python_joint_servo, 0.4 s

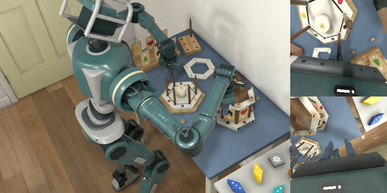R joints 108 89 -94 118 -83 102 -126, 340 -412 242, 0 0 -100, -42 -91 0, 36. L joints 82 12 -93 109 -107 93 -56, 366 -10 113, 13 7 -99, -46 89 0, 10. Torso joints 405. Base. Camera -323 -1111 1413, 28 61 -74, 84 -53 -12
right.servo_j([1.883, 1.552, -1.645, 2.055, -1.455, 1.776, -2.196])
right.gripper.move(0.036)
left.servo_j([1.424, 0.215, -1.630, 1.894, -1.859, 1.618, -0.979])
left.gripper.move(0.010)
torso.move(0.405)
base.move(0.000, 0.000, 0.000)

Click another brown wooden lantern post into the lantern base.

right.servo_j([1.882, 1.549, -1.646, 2.051, -1.455, 1.775, -2.197])
left.servo_j([1.407, 0.213, -1.648, 1.883, -1.881, 1.600, -0.983])
left.gripper.move(0.000)
